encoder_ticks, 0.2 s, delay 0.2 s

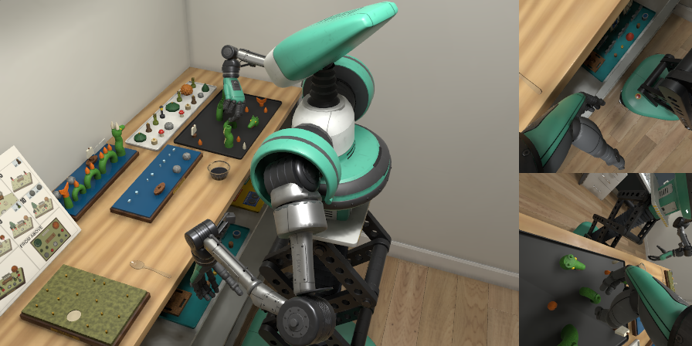R joints 43 59 -28 74 91 -107 -143, 459 -413 66, 33 12 -93, -77 61 -20, 30, tips 15 24 124, 24 69 126, 7 69 125, -10 40 66, -21 39 60. L joints -34 45 9 140 45 -95 13, 181 268 -28, -61 10 -78, -74 26 61, 96, tips 15 12 123, 21 -106 124, 4 -106 125, -13 -107 122, -28 -104 102. Torso joints 291. Base. Camera -190 1032 1035, 27 -74 -62, -94 -35 1
2537,2714,1727,2893,3088,832,423,30,15,24,124,24,69,126,7,69,125,-10,40,66,-21,39,60,1658,2554,2148,3642,2559,971,2194,96,15,12,123,21,-106,124,4,-106,125,-13,-107,122,-28,-104,102,291,0,0,2048

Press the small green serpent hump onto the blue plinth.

2518,2703,1720,2880,3076,855,400,30,15,24,124,23,70,125,7,68,125,-10,40,66,-21,39,60,1658,2555,2148,3642,2559,971,2194,96,15,12,123,21,-106,124,4,-106,125,-13,-107,122,-28,-104,102,291,0,0,2048
